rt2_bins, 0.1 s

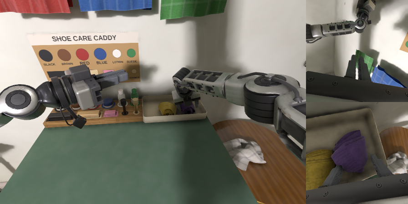R 661 -259 826, 28 -32 -90, -14 -95 29, 70. L 488 19 1094, 47 -89 0, 88 46 6, 7. Base. Head -8 36. Camera 127 -12 1266, 80 -11 -59, -14 -99 0

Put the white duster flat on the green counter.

0 123 130 133 128 128 128 94 128 128 128 128 128 128 235 128 128 128 128 128
